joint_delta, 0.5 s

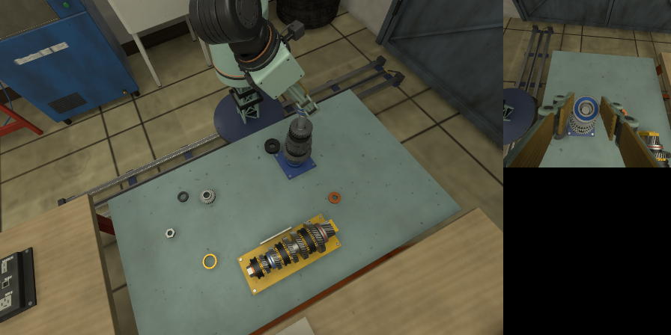R joints 23 28 116 38 54 45, 654 -76 1096, 5 52 -85, 100 -9 0, 53. Torso joints 153. Camera 1006 -376 1618, -42 14 -90, 45 89 -7

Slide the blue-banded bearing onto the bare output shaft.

R500542520532453449489
